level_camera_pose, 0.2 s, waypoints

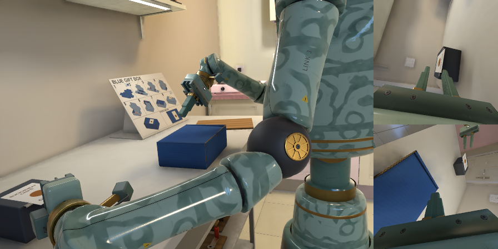R -24 158 919, -53 65 -54, -44 -76 -48, 0. L -259 216 481, -61 5 79, 3 100 -4, 30. Base. Camera 1173, -2 21 98, 100 8 0
R494539480447565446456424452000 L435554370439505579503600496030 B500500500

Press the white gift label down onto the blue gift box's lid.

hold
